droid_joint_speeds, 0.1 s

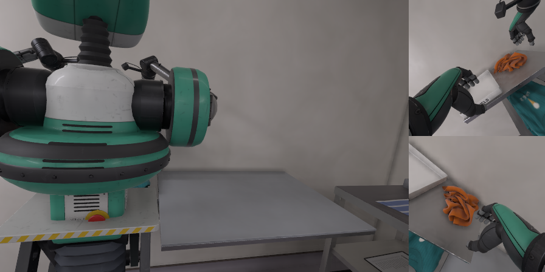R joints 91 24 -63 72 51 -83 40, 640 -101 1283, 11 0 -99, 99 2 11, 59, tips 15 10 125, 21 84 125, 4 84 126, -13 85 122, -28 87 109. L joints 78 62 -52 130 49 -76 55, 485 164 1321, 48 -7 -87, -86 12 -49, 56, tips 15 -12 124, 21 -82 125, 4 -82 125, -13 -83 122, -28 -85 109. Torso joints 390. Base. Camera -541 -104 1354, 95 -26 -19, -25 -96 9

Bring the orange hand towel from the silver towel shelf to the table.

[0.00, 0.02, 0.00, 0.04, 0.00, -0.02, 0.02, 0.38, 0.000, 0.000, 0.000, 0.000, 0.000, 0.000, 0.000, 0.000, 0.000, 0.000, 0.000, 0.000, 0.000, 0.000, 0.000, 0.00, 0.01, 0.01, 0.02, 0.01, -0.01, 0.01, 0.42, 0.000, 0.000, 0.000, 0.000, 0.000, 0.000, 0.000, 0.000, 0.000, 0.000, 0.000, 0.000, 0.000, 0.000, 0.000, 0.000, 0.109, 0.000, 0.00]
